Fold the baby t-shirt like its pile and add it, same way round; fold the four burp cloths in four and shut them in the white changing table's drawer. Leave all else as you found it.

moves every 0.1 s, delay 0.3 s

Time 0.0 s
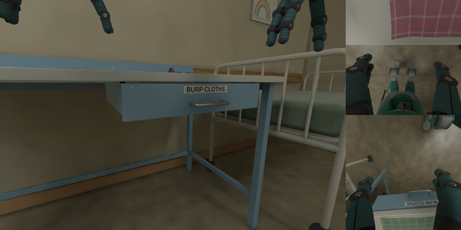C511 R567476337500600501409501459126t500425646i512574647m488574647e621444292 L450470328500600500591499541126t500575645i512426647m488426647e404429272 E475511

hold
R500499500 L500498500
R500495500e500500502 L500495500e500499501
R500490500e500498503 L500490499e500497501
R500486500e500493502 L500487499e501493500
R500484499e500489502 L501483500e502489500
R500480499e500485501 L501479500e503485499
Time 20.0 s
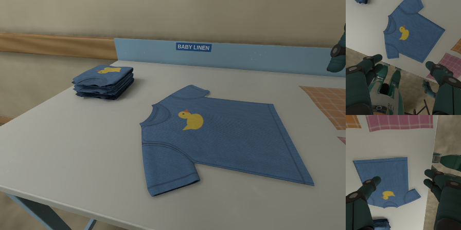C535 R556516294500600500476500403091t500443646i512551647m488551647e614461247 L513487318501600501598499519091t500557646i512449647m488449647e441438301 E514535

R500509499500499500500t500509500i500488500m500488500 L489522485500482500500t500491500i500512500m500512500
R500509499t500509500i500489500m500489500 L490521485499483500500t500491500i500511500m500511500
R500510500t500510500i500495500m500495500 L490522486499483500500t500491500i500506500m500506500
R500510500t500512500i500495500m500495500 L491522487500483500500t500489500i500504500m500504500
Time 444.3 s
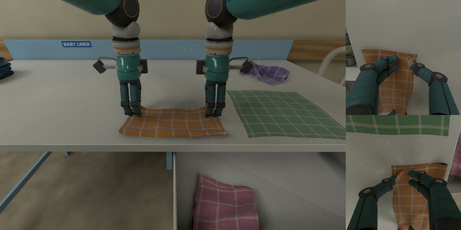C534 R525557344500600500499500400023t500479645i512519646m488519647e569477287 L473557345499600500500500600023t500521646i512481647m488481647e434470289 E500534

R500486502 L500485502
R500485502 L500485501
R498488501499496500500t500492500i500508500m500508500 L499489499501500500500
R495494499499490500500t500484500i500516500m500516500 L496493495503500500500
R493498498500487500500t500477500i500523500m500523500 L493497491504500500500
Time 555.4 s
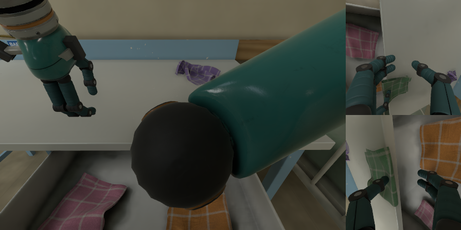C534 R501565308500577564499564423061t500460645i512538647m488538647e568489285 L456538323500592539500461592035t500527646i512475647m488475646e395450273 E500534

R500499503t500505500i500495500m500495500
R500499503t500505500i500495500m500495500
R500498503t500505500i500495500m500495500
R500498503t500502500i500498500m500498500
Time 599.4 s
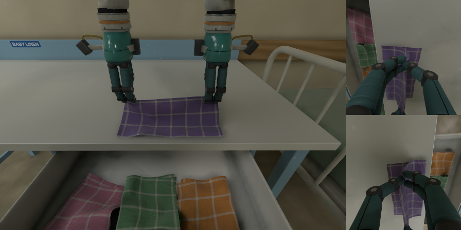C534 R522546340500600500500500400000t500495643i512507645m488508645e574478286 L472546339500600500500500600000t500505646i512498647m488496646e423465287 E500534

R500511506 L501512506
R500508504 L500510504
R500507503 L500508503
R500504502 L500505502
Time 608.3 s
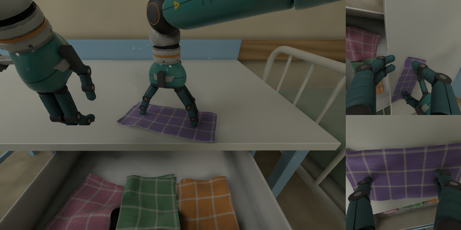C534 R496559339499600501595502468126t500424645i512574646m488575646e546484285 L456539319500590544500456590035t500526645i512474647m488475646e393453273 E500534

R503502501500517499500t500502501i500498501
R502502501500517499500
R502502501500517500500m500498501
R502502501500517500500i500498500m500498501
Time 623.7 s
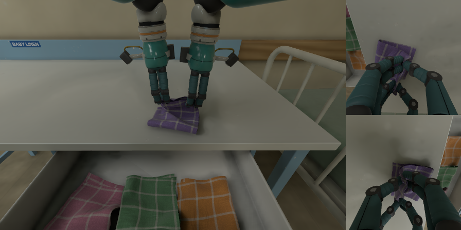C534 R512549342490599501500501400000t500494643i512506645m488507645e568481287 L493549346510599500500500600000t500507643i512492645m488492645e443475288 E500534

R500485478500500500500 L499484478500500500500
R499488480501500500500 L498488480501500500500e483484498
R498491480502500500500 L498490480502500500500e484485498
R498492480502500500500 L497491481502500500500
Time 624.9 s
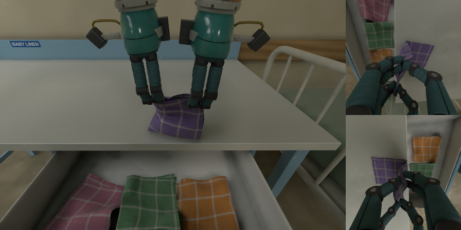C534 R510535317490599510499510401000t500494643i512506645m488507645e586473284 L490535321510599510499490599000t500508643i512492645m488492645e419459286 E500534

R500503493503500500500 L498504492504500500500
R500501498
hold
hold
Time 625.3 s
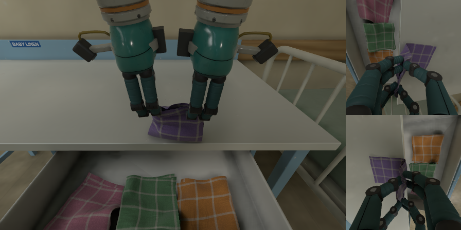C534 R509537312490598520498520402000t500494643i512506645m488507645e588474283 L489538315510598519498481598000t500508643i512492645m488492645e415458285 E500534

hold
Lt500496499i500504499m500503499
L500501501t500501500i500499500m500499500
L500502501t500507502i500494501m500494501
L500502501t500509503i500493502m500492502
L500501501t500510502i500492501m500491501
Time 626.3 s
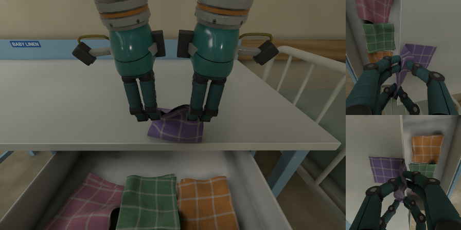C534 R510537312490598520498519402000t500494643i512506645m488507645e588474283 L489539315510598520498480598014t500516645i512485647m488485646e415459285 E500534

Li500497500
hold
hold
hold
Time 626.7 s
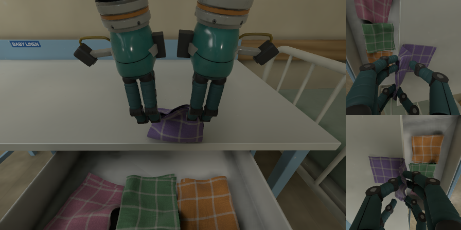C534 R510537312490598520498520402000t500494643i512506645m488507645e588474283 L489539316510597520498480598025t500522645i512480646m488480646e415459285 E500534

hold
L500499496504499500500t500502500i500497500m500497500
L501498492508499500500t500504500i500495500m500495500
L501498492510499500500t500504500
L500499493510499500500t500504500i500496500m500496500
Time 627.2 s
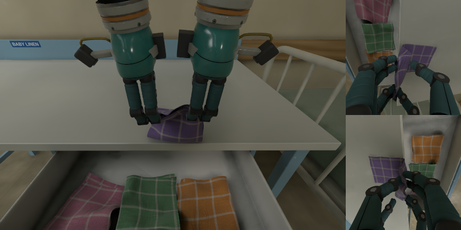C534 R509537312490598520498519402000t500494643i512506645m488507645e588474283 L489539316510597520498480598028t500523645i512478647m488478646e416459285 E500534

L499502495511499500500
L499505497513498500500t500503500i500498500m500497500e503503501
L500508497513498500500i500498500m500498500
L500509497513499500500t500502500i500498500m500498500
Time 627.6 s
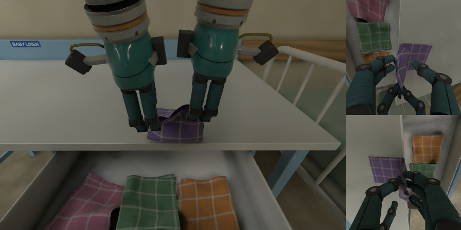C534 R509537312490598520498520402000t500494643i512506645m488507645e588474283 L490539313510593535497465594038t500528645i512473647m488473646e415458285 E500534

L500509498513499500500
L500506499513499500500
L500504501509499500500
L500501503t500499500i500501500
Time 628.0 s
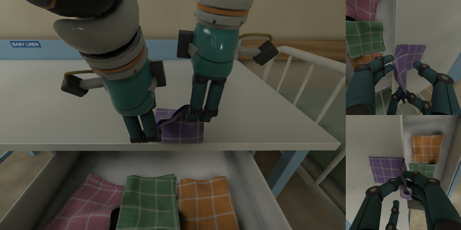C534 R509537312490598520498519402000t500494643i512506645m488507645e588474283 L489542312509585553495448585043t500531645i512471647m488471647e416462285 E500534

L500500506502500500500t500496499i500503499m500503499
L500500508502500500500t500499500i500501500m500501500
L500501508502500500500t500497500i500503500m500503500
L500501508502500500500t500500501i500500501m500500501
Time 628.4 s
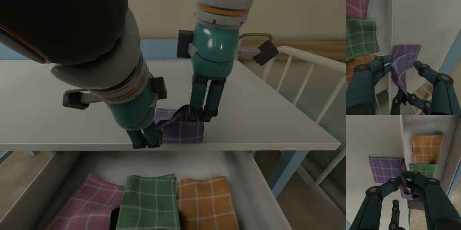C534 R509537312490598520498520402000t500494643i512506645m488507645e588474283 L489543313508578562494439579043t500530645i512471647m488470647e418466286 E500534

hold
L500500501t500501500i500499500
hold
hold
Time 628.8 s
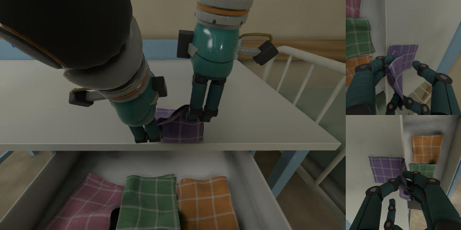C534 R509537312490598520498520402000t500494643i512506645m488507645e588474283 L489543316508576564494436577039t500528646i512473647m488472647e418467286 E500534

hold
L501500498i500501500m500501500
L501500496t500496499i500503499m500504499e504498501
L501500494t500497500i500504500m500504500
L502500494t500496500i500505500m500505500
L502501494t500496500i500504500m500505500
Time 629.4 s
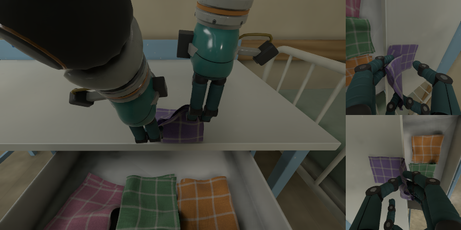C534 R509537312490598520498519402000t500494643i512506645m488507645e588474283 L490543316508576564494436577040t500529645i512472647m488472647e418467286 E500534

L501501495t500496500i500505500m500505500
L500500496t500496500i500505500m500505500
L500499496t500496500i500505500m500505500
L500498496t500496500i500505500m500505500
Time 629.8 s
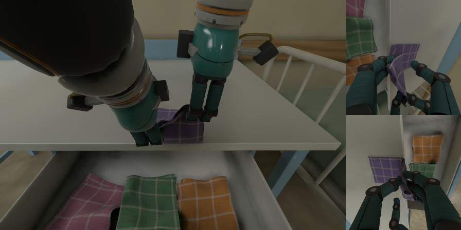C534 R509537312490598520498519402000t500494643i512506645m488507645e588474283 L490543313508576564494436577029t500524645i512477646m488478647e419467286 E500534

L501498497t500496500i500505500m500505500
L500498498t500496500i500505500m500505500
L500499499t500496500i500505500m500505500
L500499500t500496500i500505500m500505500
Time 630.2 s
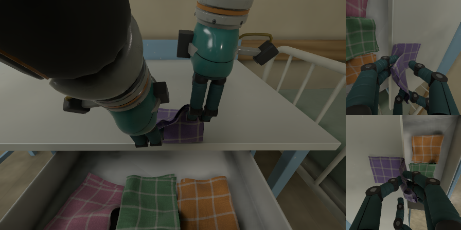C534 R509537312490598520498520402000t500494643i512506645m488507645e588474283 L490543311508576564494436577018t500519645i512483646m488483647e419467286 E500534

L500499500t500496500i500505500m500506500
L500499500t500496500i500505500m500506500
L500499500t500496501i500505500m500506500
Lt500496501i500505500m500506500
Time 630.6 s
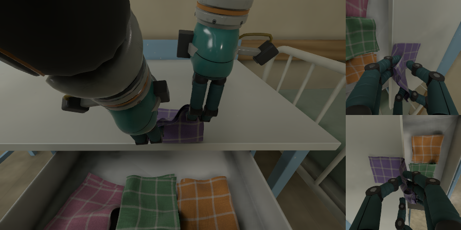C534 R509537312490598520498520402000t500494643i512506645m488507645e588474283 L490542311508576564494436577008t500514645i512489647m488489647e419467286 E500534

Lt500495500i500505500m500506500
Lt500494499i500506499
Lt500493499i500506499
Lt500494497i500504498m500506497
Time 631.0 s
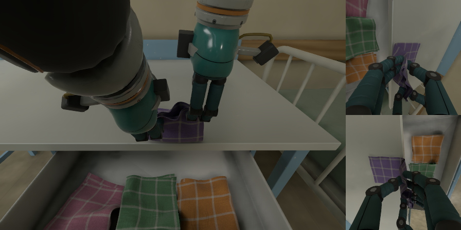C534 R509537312490598520498520402000t500494643i512506645m488507645e588474283 L490542311508576564494436577000t500510646i512494647m488495648e419467286 E500534

Lt500490495i500508496m500510495
Lt500486493i500511495m500513494
hold
hold
L500499500
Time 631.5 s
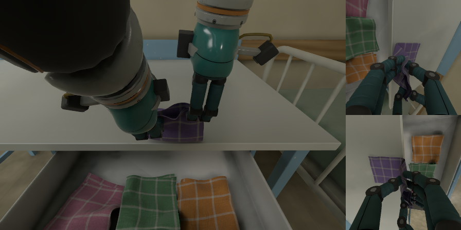C534 R509537312490598520498520402000t500494643i512506645m488507645e588474283 L490542311508576564494436577000t500509646i512496647m488496648e419467286 E500534

R500499501499500500500 L499497502494500500500
R500498502497500500500 L499494505488501501500
R500497503497500500500 L499492507485501501500e493479498
R501497503497499500500 L499492507484502500500e494480497
R501497504496500500500 L499492507484502500500e494484497
R500497504496500500500 L498492508485501500500e497488498
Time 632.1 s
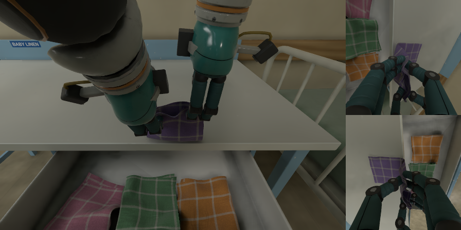C534 R509537312490598518498518402000t500494643i512506645m488507645e588474283 L490541312508582557495443582000t500509646i512496647m488496648e418464286 E500534

R500497506496500500500 L499494510485501500500
R501497508496499500500 L499495512486501500500
R501497510496499500500 L499496514486501500500
R501497511497500500500 L500496515486502500500
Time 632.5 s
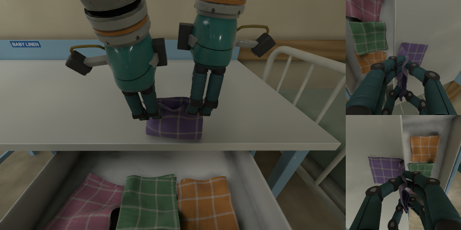C534 R510536314490599512498512401000t500494643i512506645m488507645e587474284 L490538315509593536497464593000t500509646i512496647m488496648e416457285 E500534

R501497511497500500500t500506498 L500496515486502500500
R502498510496500500500 L499497513487501500500
R501499506 L499499508492501500500
Rm500494498
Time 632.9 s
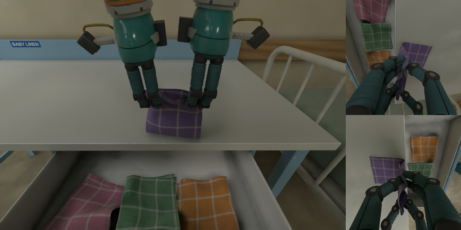C534 R510534318490599507499507400000t500494643i512506645m488507645e585473284 L490536320510598516498484599000t500509646i512496647m488496648e418457285 E500534

hold
hold
R501500502i500494498 L500500502
R502502508499501500500 L501502508499501500500
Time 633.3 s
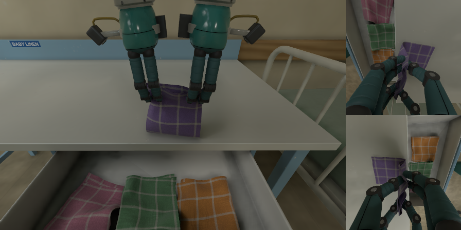C534 R510534320490599503499503400000t500494643i512507645m488507646e583473285 L489535323510599503500497600000t500509646i512496647m488496648e421459286 E500534

R502504515499503500500 L502504515499503500500
R502505519499503500500 L502505519499504500500
R502506520499503500500t500507497 L502505520499503500500
R502506519499503500500 L502506520499503500500
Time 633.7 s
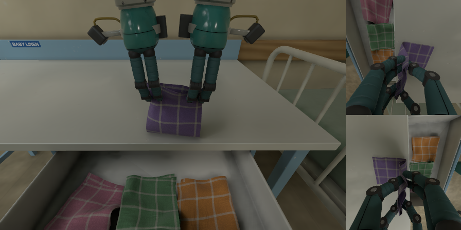C534 R510534322490599503499503400000t500494643i512506645m488507646e583473285 L490535325510599503501497600000t500509646i512496647m488496648e422459287 E500534

R502506518499503500500 L502507519499503500500
R502508516 L502508517499502500500
R501509515500501500500 L502509515
R501511514 L502511514
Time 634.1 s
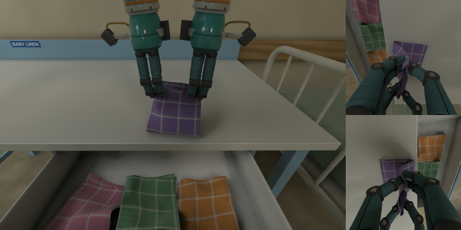C534 R511536330490599501494500400000t500494644i512506645m488507646e578474286 L491538333510599500506499600000t500509646i512496647m488496648e428463288 E500534

R501512513 L502512513
R501514512 L502513511
R501514510 L501513510
R501514508 L501514508
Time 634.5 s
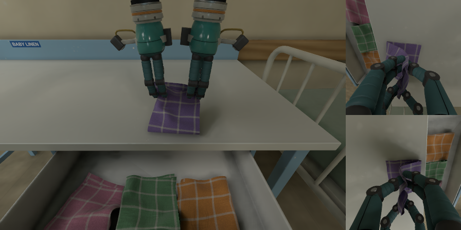C534 R512540337490599500492500400000t500494644i512506645m488507646e574476287 L491542340510599499508501600000t500509646i512496647m488496648e435467289 E500534

R501515507 L502514506
R501515506 L501514505
R501514504 L501513504
R500513502 L501511502
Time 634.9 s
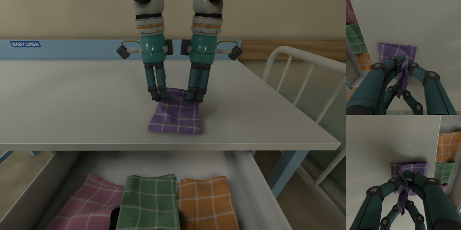C534 R512547341490599500492499400000t500494644i512506645m488507646e569479287 L492547344510599499508501600000t500509646i512496647m488496648e440472289 E500534

R500511501 L500510501
R500509501 L500509500
R500508500 L500507500
L500504501
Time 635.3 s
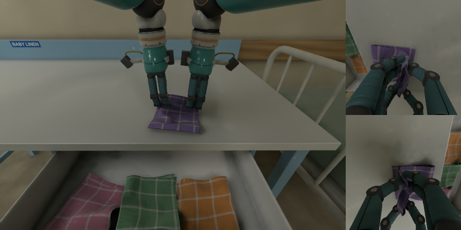C534 R513553343490599500492500400000t500494644i512506645m488507646e566482287 L492553346510599499508500600000t500509646i512496647m488496648e444476288 E500534

R500501500
hold
hold
R500493498 L499493497
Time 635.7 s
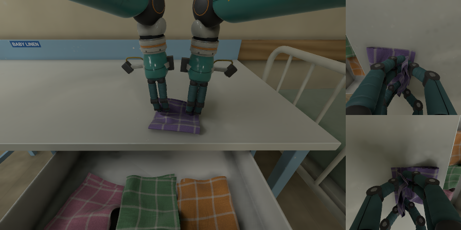C534 R513556343490599501492500400000t500494644i512506645m488507646e566484286 L492556346510599499508500600000t500509646i512496647m488496648e445478288 E500534

R500486495 L499486494
R499481493 L499482493
R499482491 L499483491
R499483489 L498484489
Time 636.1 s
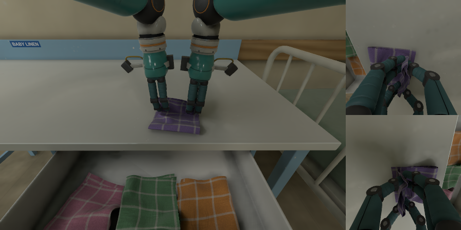C534 R513554343490599501492500400000t500494644i512506645m488507646e566483286 L492554345510599499508500600000t500509646i512496647m488496648e444477288 E500534

R500482486 L498483487
R499482483 L498483484
R498483482 L498484482
R498487481 L497488482
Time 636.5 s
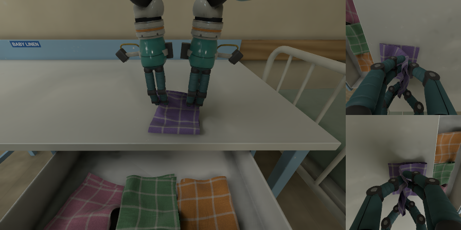C534 R512546338490599501492500400000t500494644i512506645m488507646e571479287 L492547341510599499508500600000t500509646i512496647m488496648e437471289 E500534

R499491481 L497491482
R499495481500500500500 L498495481500500500500
R499498482501500500500 L498497482501500500500
R499499482 L498499482502500500500
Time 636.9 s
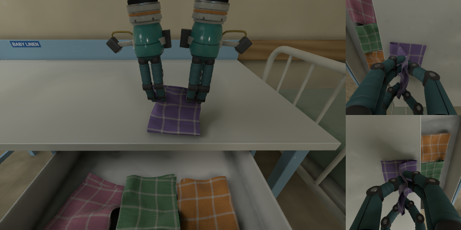C534 R511539330490599501492500400000t500494644i512506645m488507646e577476286 L491541333510599499508500600000t500509646i512496647m488496648e430466288 E500534

R499499481501500499500 L497499481
R498500481502500499500 L497499481501500500500e490491497
R498500482 L498499482501500500500
R499499484501501500500 L498499484501500500500
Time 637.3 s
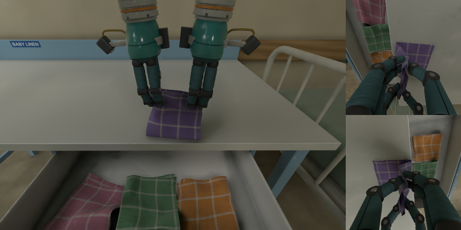C534 R511538322490599503492502400000t500494644i512506645m488507646e582475285 L490540325510599502508498600000t500509646i512496647m488496648e423463287 E500534

R500500486501501500500 L498501486501500500500
R500500492 L499500492
R500500497
hold
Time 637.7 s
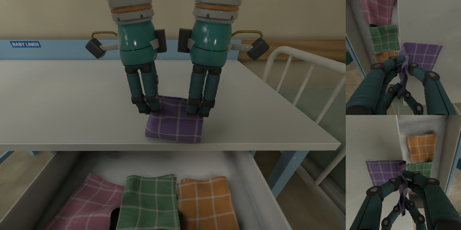C534 R510538315491599505491505400000t500494644i512506645m488507646e585475284 L489539318510599504508496600000t500509646i512496647m488496648e419460286 E500534

hold
R501501506498500500500 L500501506498500500500
R501502512497500501500 L501502512497501500500
R501503515496500501500 L501503516496501501500
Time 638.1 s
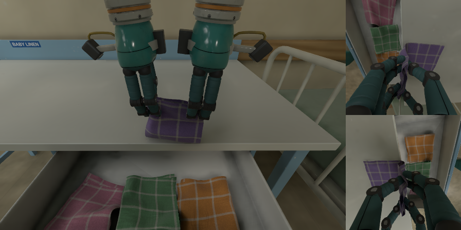C534 R510538313491599506491505401000t500494644i512506645m488507646e586475284 L489539316510599504508495600000t500509646i512496647m488496648e418459286 E500534

R501504516495500500500 L501503517495501501500
R501503517496500500500 L502503517495502500500
R501504517496501500500 L502504517496502500500
R502506517 L502505517
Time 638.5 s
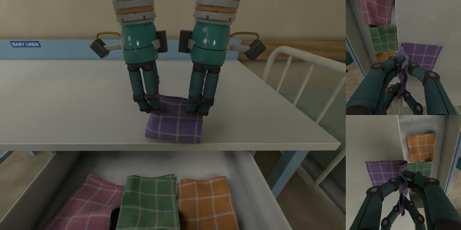C534 R510539318490599500491500400000t500494644i512506645m488507646e584476284 L490540321510600499509500600000t500509646i512496647m488496648e421461286 E500534

R502507518 L502507518
R502508518 L501508517
R502510518 L501510517
R502512517 L502511516
